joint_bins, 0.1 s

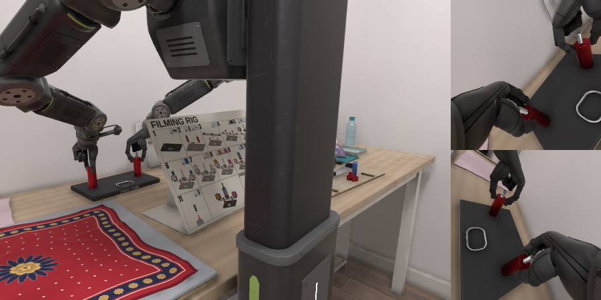R joints 70 29 -108 68 74 -22 12, 596 -111 81, -1 -1 -100, 77 64 -1, 20, tips 11 23 104, 20 57 105, 5 54 104, -8 34 51, -17 33 47. L joints 59 23 -91 75 29 -50 65, 588 63 84, 0 1 -100, -98 18 1, 21, tips 13 -23 104, 20 -57 106, 5 -56 106, -8 -34 51, -17 -33 46. Torso joints 842. Base. Camera -361 460 356, 66 -72 -22, -74 -67 1

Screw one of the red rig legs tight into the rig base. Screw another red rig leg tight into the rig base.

121 127 138 134 100 108 167 16 128 128 128 128 128 128 128 128 128 128 128 127 128 128 127 135 129 119 122 159 147 87 20 128 128 128 128 128 128 128 128 128 128 128 128 128 128 128 128 128 128 128
